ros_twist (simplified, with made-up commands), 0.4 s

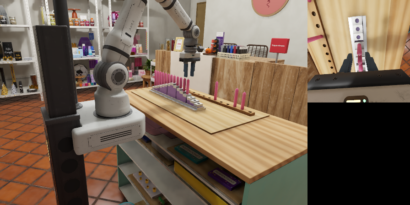R 543 81 189, 1 0 -100, -100 1 -1, 34. Base. Camera -245 -820 409, 50 81 -31, 85 -52 1

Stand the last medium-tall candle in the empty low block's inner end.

twist: {linear: {x: 0.110, y: -0.146, z: 0.080}, angular: {x: 0.00, y: 0.00, z: 0.00}}
gripper: {position: 0.034}
cmd_vel: {linear: {x: 0.000, y: 0.000}, angular: {z: 0.000}}
